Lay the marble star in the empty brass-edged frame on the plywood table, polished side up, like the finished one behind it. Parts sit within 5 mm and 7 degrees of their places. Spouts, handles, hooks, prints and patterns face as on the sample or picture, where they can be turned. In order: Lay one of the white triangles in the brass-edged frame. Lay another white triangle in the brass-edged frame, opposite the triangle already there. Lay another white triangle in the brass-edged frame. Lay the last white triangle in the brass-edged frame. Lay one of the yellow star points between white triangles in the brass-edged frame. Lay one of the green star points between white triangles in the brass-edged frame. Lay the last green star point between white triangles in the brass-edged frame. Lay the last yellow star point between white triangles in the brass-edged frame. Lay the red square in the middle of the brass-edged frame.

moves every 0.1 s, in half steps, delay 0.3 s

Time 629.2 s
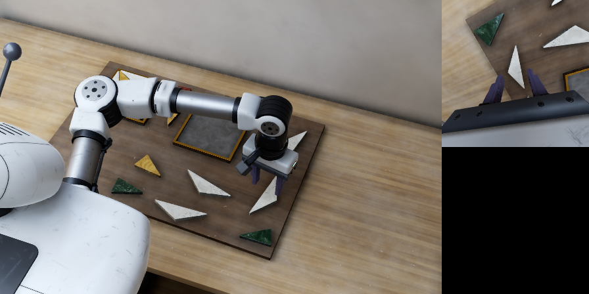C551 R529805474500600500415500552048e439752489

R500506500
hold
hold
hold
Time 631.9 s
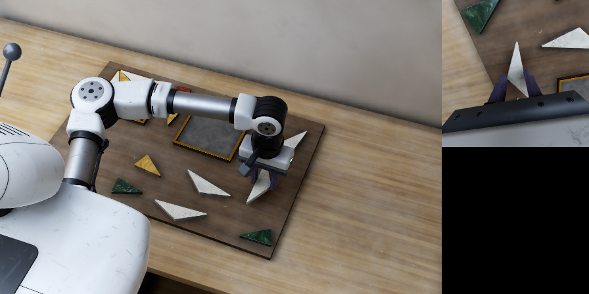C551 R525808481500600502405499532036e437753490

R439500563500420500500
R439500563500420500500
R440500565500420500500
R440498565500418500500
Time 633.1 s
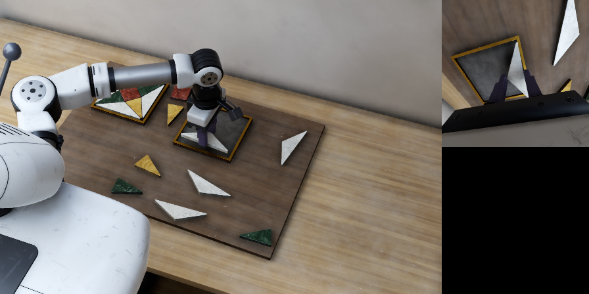C551 R493809515499600501459501409036e408749486

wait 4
R498508498
R498516498
R498520498
R498518498
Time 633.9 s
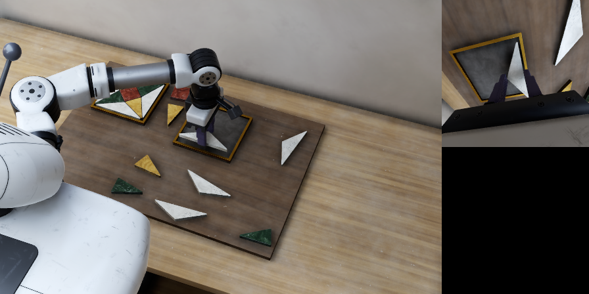C551 R493809515499600501461501408036e407750486

R498514498
R498512498500500500510
R498508498500500500507
hold
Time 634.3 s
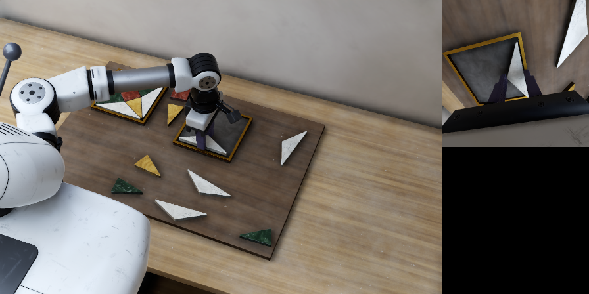C551 R492812515499600501461501408036e407751486

R500502500
hold
hold
hold
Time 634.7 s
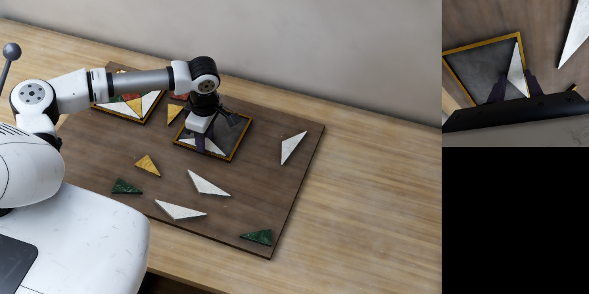C551 R492814514499600501461501408045e406752486

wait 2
R500488500
R500476496
R501466476500504500500
R501466448500510500506
R500484412498520500500
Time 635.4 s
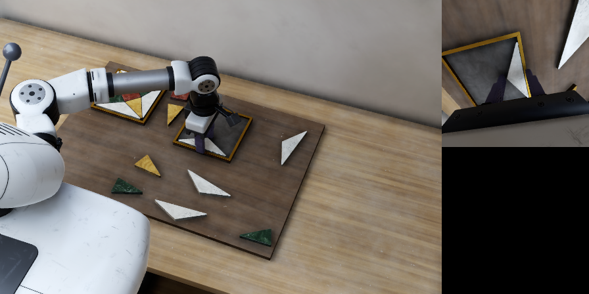C551 R492814514499600501461501408043e406752486

R501504386498526502500
R501518382498526502500
R502518398500522500500
R500514430500516500500
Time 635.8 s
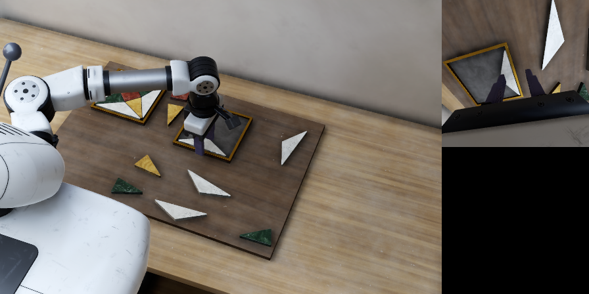C551 R492808505500600501455501411043e404748485

R501510458
R502506482498504500500
hold
hold
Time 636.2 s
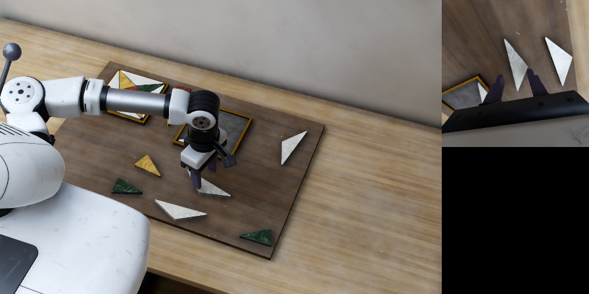C551 R492811484499600501441500419049e403748485

hold
hold
R500506500
R500514500
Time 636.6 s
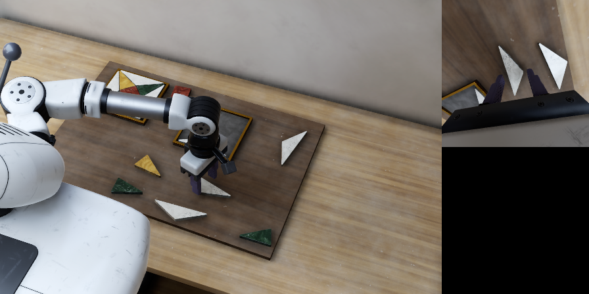C551 R492812482499600501440500420049e403748485

R500518500
R500518500500500498481
hold
R500506500500500500500
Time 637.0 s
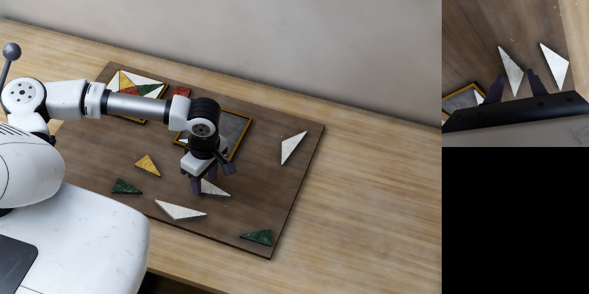C551 R492814482499600501440500420049e403749485

R500502500
hold
hold
hold
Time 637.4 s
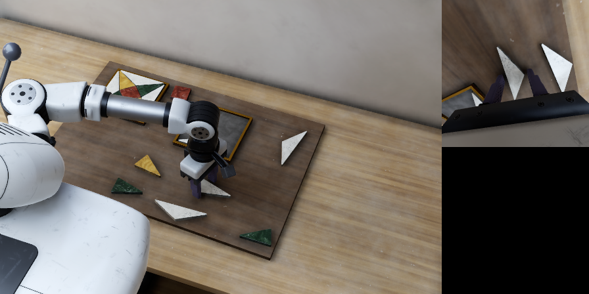C551 R492816482499600500440500420045e403750485

hold
R500486500
R500474504500500500490
R505464522500498500500
R507464544500494500500
R514470576500490500500
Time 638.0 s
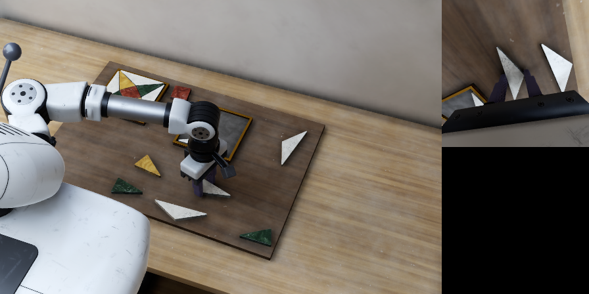C551 R492815482499600500440500420036e403750485

R518482602500486500500
R521492622500484500500
R523498631502484500500
R523500635502482500500
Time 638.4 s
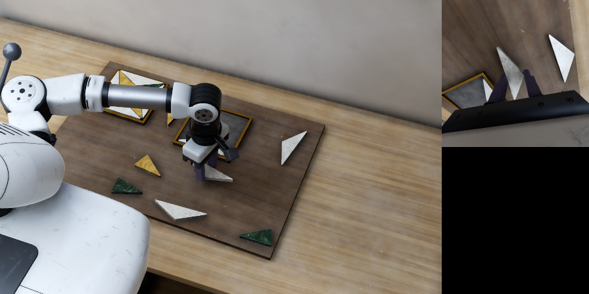C551 R494808490499600500443500418036e404747485

R523502633502482500500
R521508616502486500500
R516514594504490500500
R511514562504492500500
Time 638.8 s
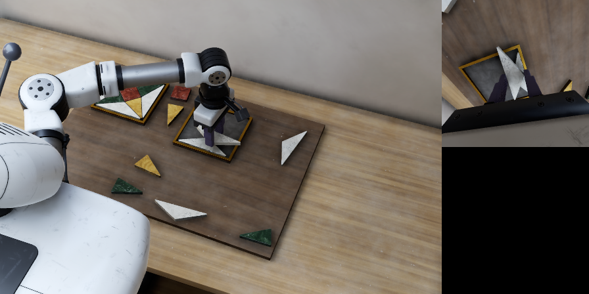C551 R498807516499600500453499412036e413749488

R505508538
R502504516
hold
R502502500
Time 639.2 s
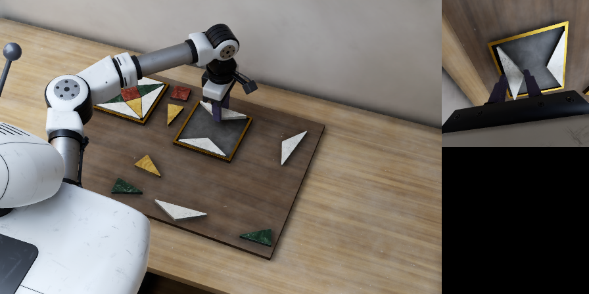C551 R502809535499600500461500408036e424752489

hold
hold
hold
hold
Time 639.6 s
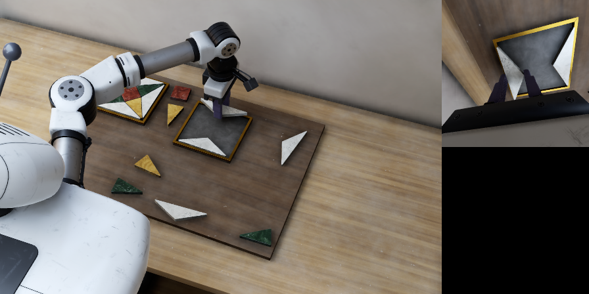C551 R502809538499600501461501408036e426752490

R498506500
R498514500
R500518500
R502516502
R502514502
R500512504500500500510
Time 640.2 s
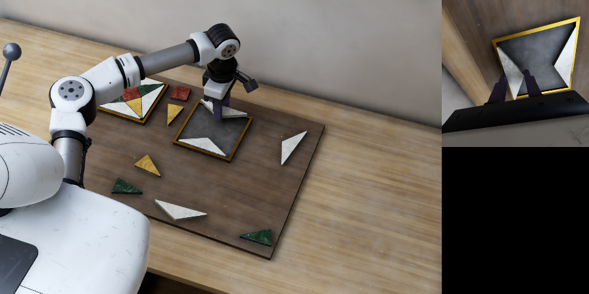C551 R502811538499600501461501408036e426753490

R500508502500500500507
hold
R500502500
hold
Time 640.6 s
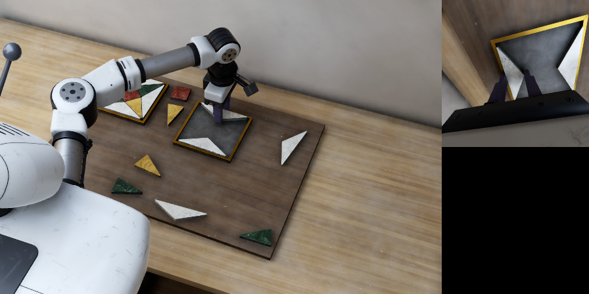C551 R502814538499600501461501408036e426755490

hold
hold
hold
R500490500
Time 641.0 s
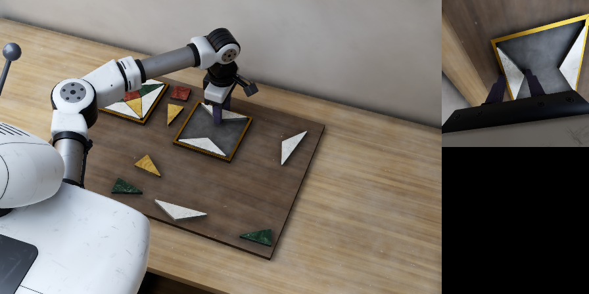C551 R502814538499600501461501408043e426755490

R500476496
R496464480500498500500
R487464460500498500506
R476476433500498500500
R470490409498498500500
R463498391498496500500
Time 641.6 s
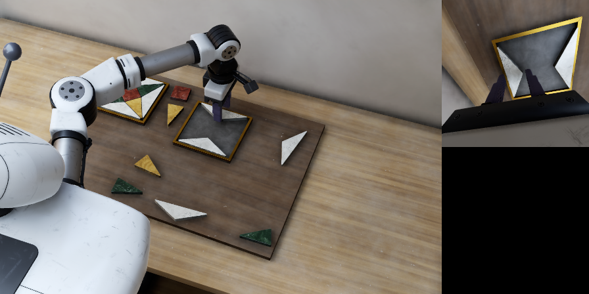C551 R502810537499600501461501408043e425753490

R461498383e426492482
R461500379500496500500
R461500377498496500500
R459500377498496500500
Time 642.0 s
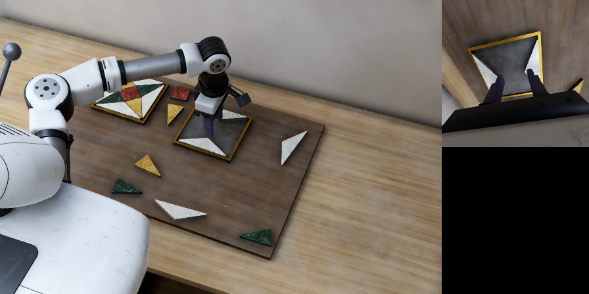C551 R496807520499600501463501407049e412749487

R459502377498496500500
R459508379498496500500
R461514381498496502500
R466516397
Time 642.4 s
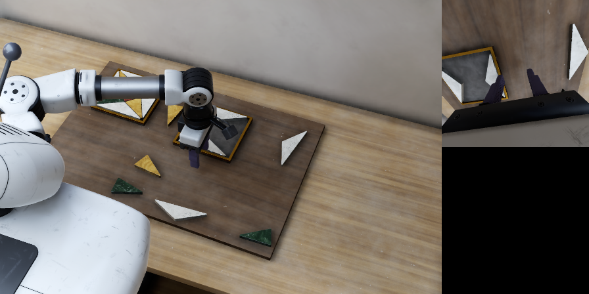C551 R488807495499600501466501406049e399746483

R474518417498498500500
R483514444
R489510466498498500500
R496506484
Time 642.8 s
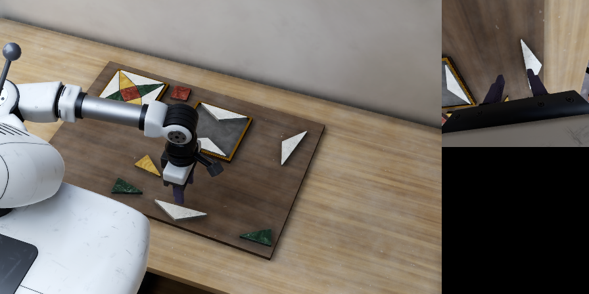C551 R480809472499600502468501405049e391744479

hold
hold
hold
hold
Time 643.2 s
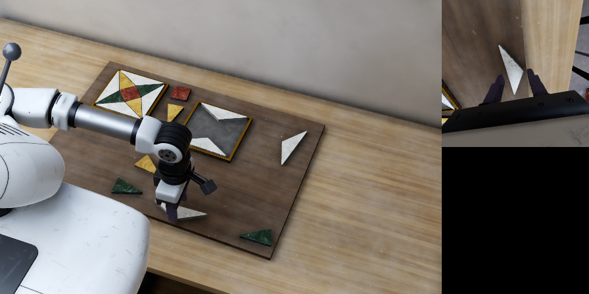C551 R477812464499600501469501405049e389744478

R502506502
R502514502
R500520500500500498500
R500518500502502498481
R500512500
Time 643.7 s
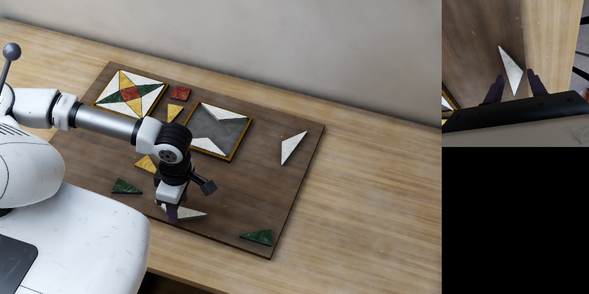C551 R478813464499600501469500405049e390744478

R500506500500500500500
hold
hold
hold
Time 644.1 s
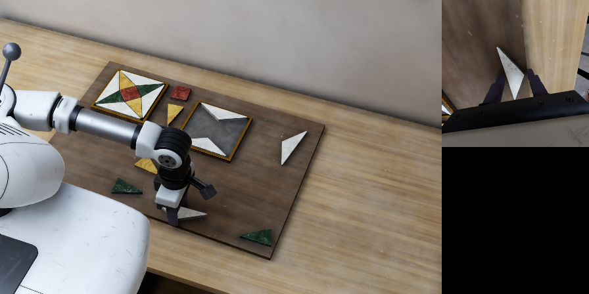C551 R478816464500600501468501405049e390746479

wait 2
R500488500500500500490
R502474504500498500500
R502464520500488500500
R505464544500472500500
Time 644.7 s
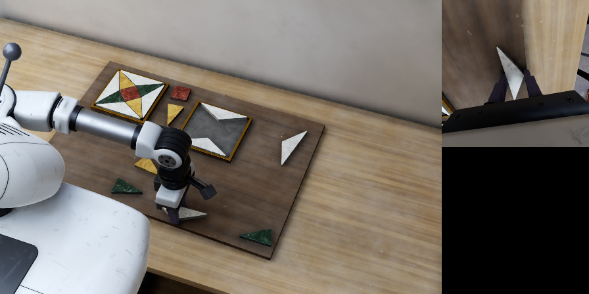C551 R478816464500600501469501405036e389746479

R508472574500452500500
R512480598500438500500
R515490618500426500500
R517496628502420500500
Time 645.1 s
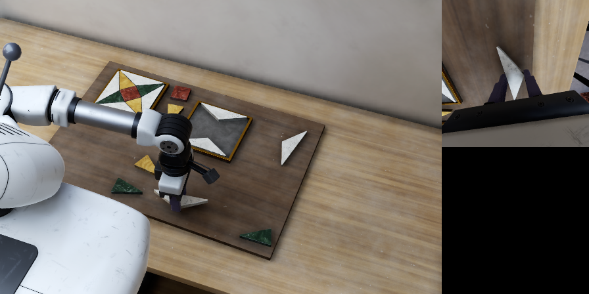C551 R478809470500600501482501402036e389743477

R517500630502418500500e532504517
R517500632502418500500e538506519
R517500632500416500500
R517500628502418500500
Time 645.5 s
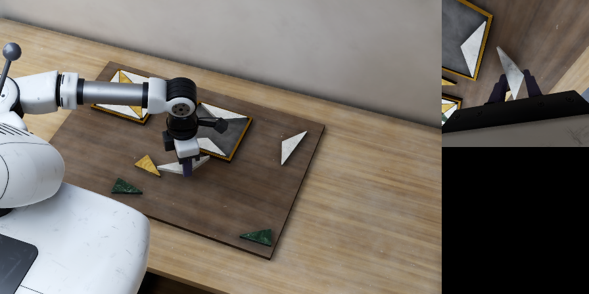C551 R481807494499600500533501406036e392741478

R515506612502428500500
R510512590502444500500
R507514560502462500500
R505510534502478500500
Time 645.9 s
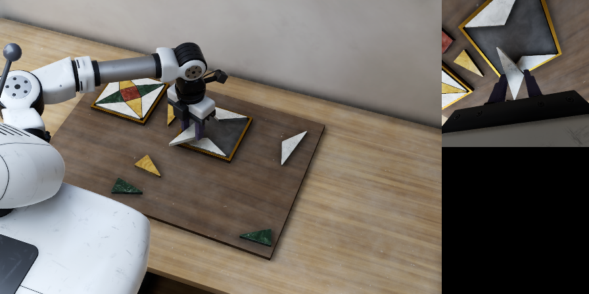C551 R485807520499600500579501439036e401742482

R502506514502490500500
hold
hold
R500500500
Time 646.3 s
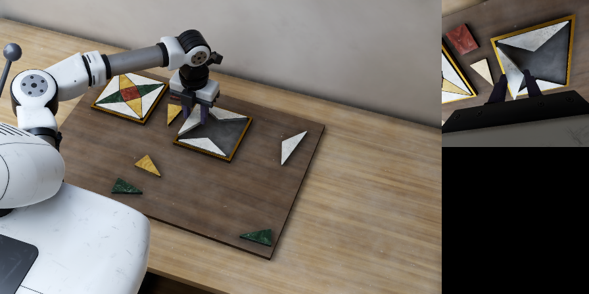C551 R486809531499600501592501460036e408744485

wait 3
R498506502
R496514502
R496518502498500500500
R498516502
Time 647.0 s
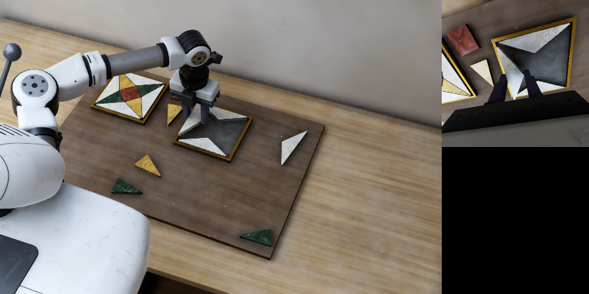C551 R486809531500600501592501461036e408744485

R498514502
R496512500500500502510
R496508500500500502507
hold
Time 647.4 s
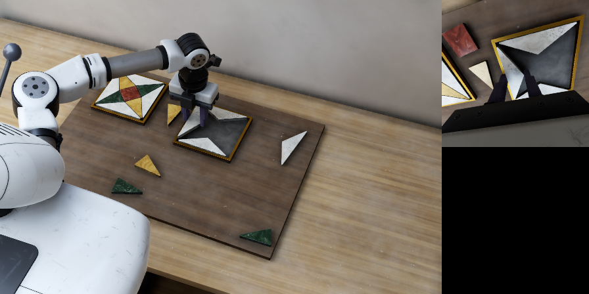C551 R485813531500600500592500461036e408746486

hold
hold
hold
R500500500
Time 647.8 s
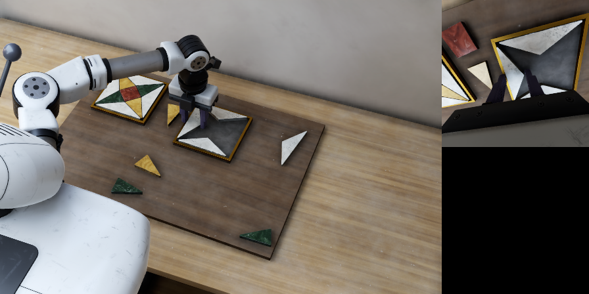C551 R485814531499600500592501461045e408746486

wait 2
R500488500
R504476500
R518466496
R538466487500502500506
R566478480500506500500
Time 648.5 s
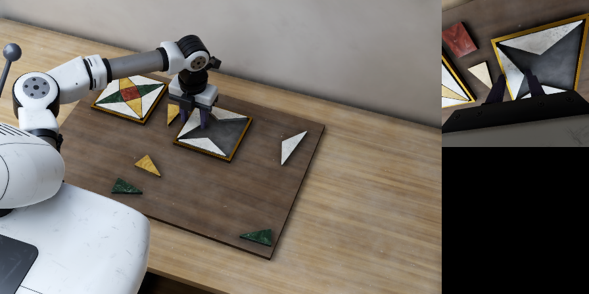C551 R485814531499600500592501461043e408746486

R587492476500508500500
R603502472500508500500
R609502467500508500500
R611500465500510500500
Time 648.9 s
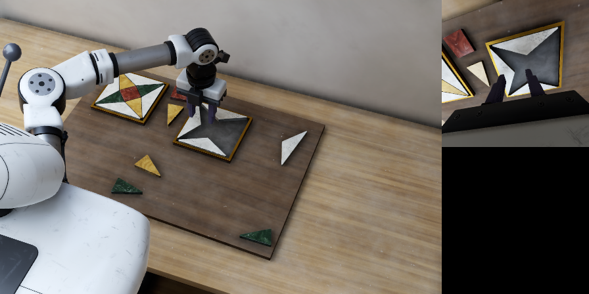C551 R492807529499600500591501459043e414743486

R613502467500510500500
R613510467500510498500
R609516467500508498500
R595518472502508500500
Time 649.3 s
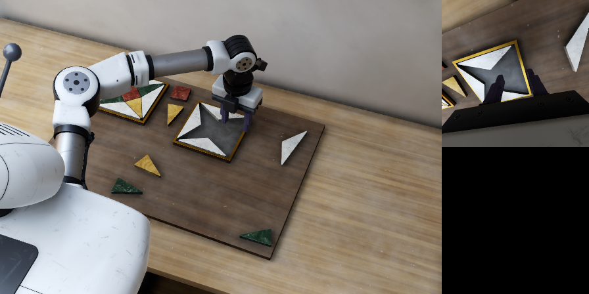C551 R514807523499600500589501454049e431744488

R578518478502506500500
R552514485500504500500
R528510491
R512504498500502498500
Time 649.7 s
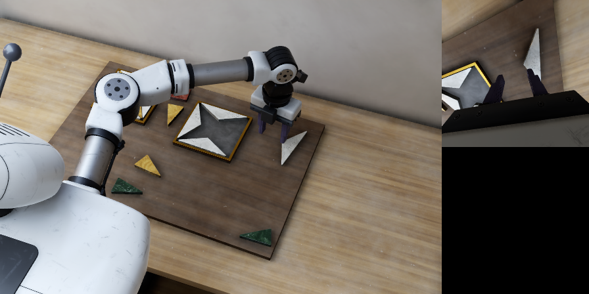C551 R536810517499600500585501448049e451748486

R504502500
hold
hold
hold
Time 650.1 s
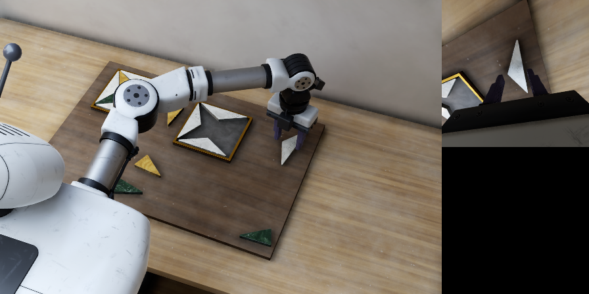C551 R543812514499600500584501446049e459750485

R500506502
R502512504
R502516504
R502514502500502500481
R500510500
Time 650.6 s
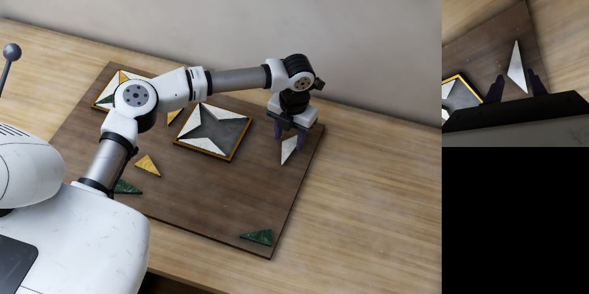C551 R543812515500600500584500446049e458750485

hold
R500502500
hold
hold
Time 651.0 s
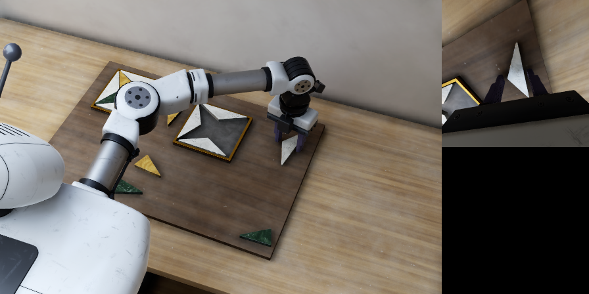C551 R544815515499600500584501445049e459752485

hold
hold
hold
hold
R500488500
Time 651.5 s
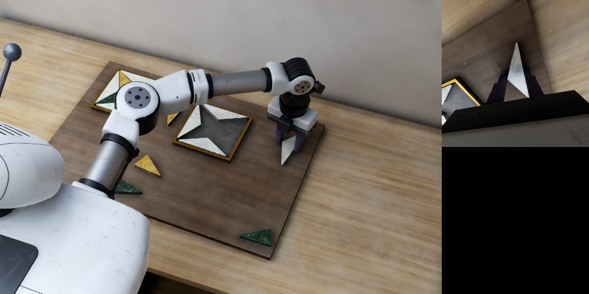C551 R544815515500600500584500445036e459752485

R498474500500498500490
R482462502
R462462507500494500500
R434470514500490500500
R414482516500488500500
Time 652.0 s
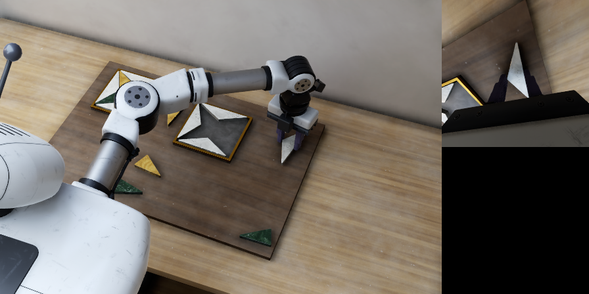C551 R543813515500600500584500446036e459751485

R396490518500486500500
R392496521500486500500
R404504518500486502500
R424510514498488502500
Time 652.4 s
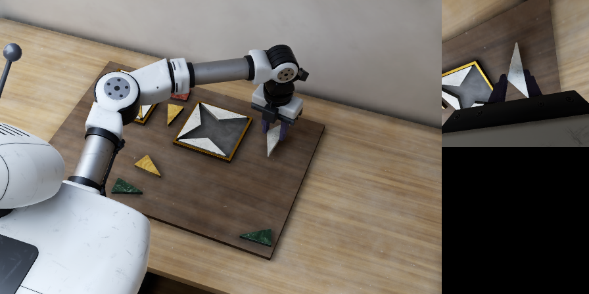C551 R532807517500600501587501451036e447746487

R450512509
R468510507500496500500
hold
R496502500
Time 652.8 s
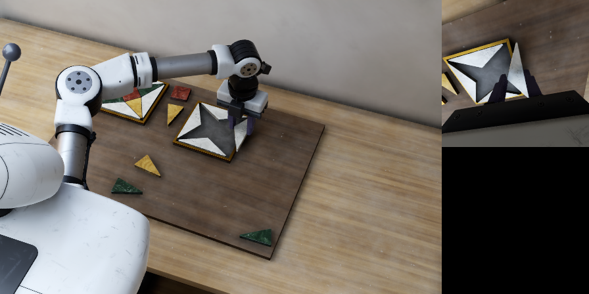C551 R512808521499600501591501459036e429744488

hold
hold
hold
hold
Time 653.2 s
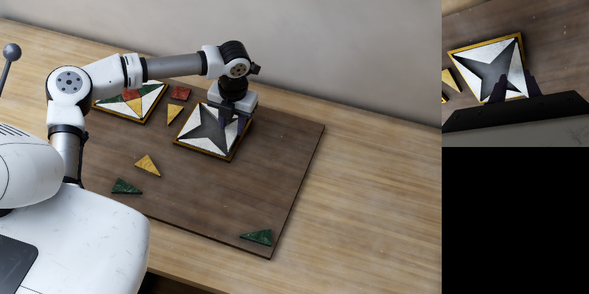C551 R508809522499600501592501461036e425744488

hold
R498508500
R498514500
R498518500
R502516500
R504514500
R504510498500500500510
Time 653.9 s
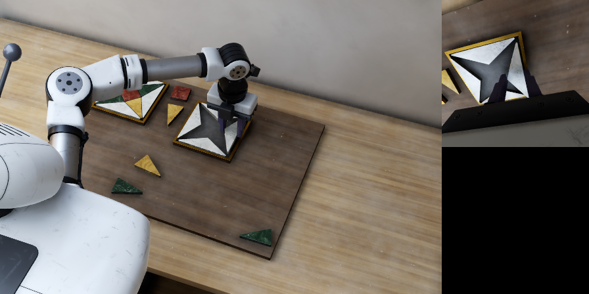C551 R508811522499600501592501461036e425744488

R502506498500500500507
R500504500
R500502500
hold
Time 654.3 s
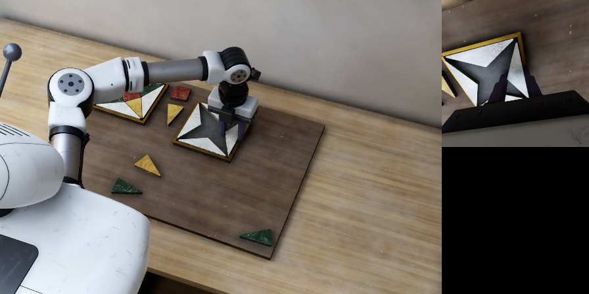C551 R509814521499600501592501461036e426746488

hold
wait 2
R500488500
R496476498500502500500
R482464490500504500500
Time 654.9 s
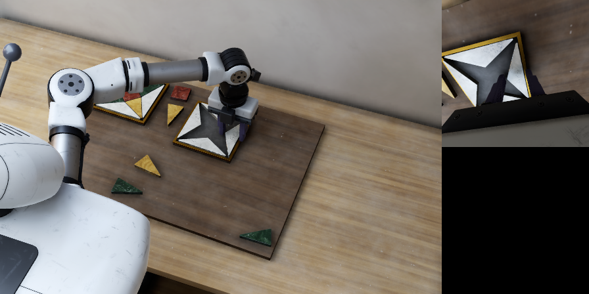C551 R509814521499600501592501461043e426746488

R461464479500508500539
R433476468500514500500
R409490454500520500500
R393498447498524500500
